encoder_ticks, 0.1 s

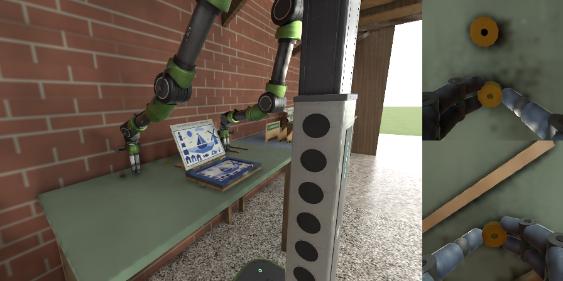R joints 14 7 75 -14 -43 -159, 546 -351 25, -1 0 -100, -88 47 1, 17, tips 0 -18 145, 12 17 146, -12 17 146. L joints 3 31 39 26 -35 140, 682 227 24, 0 0 -100, 94 -34 0, 17, tips 0 17 145, 12 -17 146, -12 -17 146. Torso joints 764. Base. Camera -235 656 358, 65 -73 -21, -75 -66 -3
2202,2123,2900,1893,1554,237,17,0,-18,145,12,17,146,-12,17,146,2085,2401,2487,2346,1654,3639,17,0,17,145,12,-17,146,-12,-17,146,764,0,0,2048

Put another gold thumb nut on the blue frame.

2203,2120,2911,1896,1547,233,2,0,-12,143,12,11,144,-12,11,144,2086,2394,2505,2340,1644,3646,2,0,12,143,12,-11,144,-12,-13,145,790,0,0,2048
